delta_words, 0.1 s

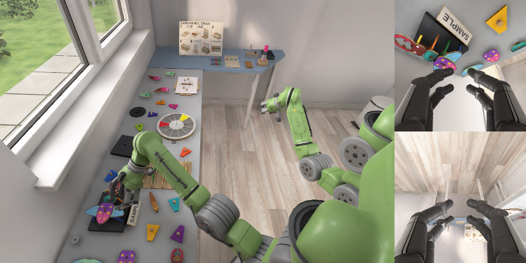R 401 680 881, -5 77 64, -100 0 -8, 24, tips 18 -20 147, 18 20 147, -18 20 147, -18 -20 147. L -265 681 336, -45 81 -38, 65 0 -76, 25, tips 18 20 146, 18 -20 146, -18 -20 146, -18 20 146. Base. Camera 840, 1 70 72, 100 -2 0

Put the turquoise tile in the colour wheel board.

R near 1t500500500i500500500m500500500r500500500 L down 1t500500500i500500500m500500500r500500500 B501498501
